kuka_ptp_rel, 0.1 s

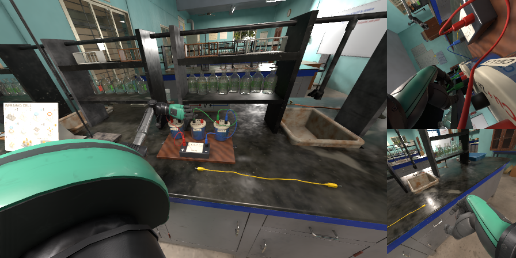R joints 106 108 -95 129 99 -41 49, 430 -306 225, 20 68 -71, 96 -28 1, 16, tips 15 25 124, 15 69 126, 7 44 74, -10 40 66, -21 39 59. L joints 31 51 29 52 104 -94 -159, 517 579 169, 96 -11 -24, 12 99 0, 14, tips 15 -27 124, 15 -68 126, 6 -44 74, -10 -41 62, -21 -39 58. Torso joints 288. Base. Head 49 29. Camera 96 69 484, 53 66 -53, 75 -66 -6

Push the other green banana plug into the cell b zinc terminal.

R: PTP_REL {A1 -0.02, A2 -0.09, A3 0.01, A4 0.00, A5 -0.11, A6 0.00, A7 0.13}
R: GRIP(16.3)
L: PTP_REL {A1 0.17, A2 0.04, A3 -0.12, A4 -0.26, A5 -0.03, A6 -0.03, A7 -0.12}
L: GRIP(16.6)
L: SET_thumb({thumb_x -0.3, thumb_y -1.1, thumb_z -0.3})
L: SET_index({index_x 0.2, index_y 1.9, index_z 0.6})
L: SET_ring({ring_x 0.0, ring_y 0.1, ring_z 1.7})
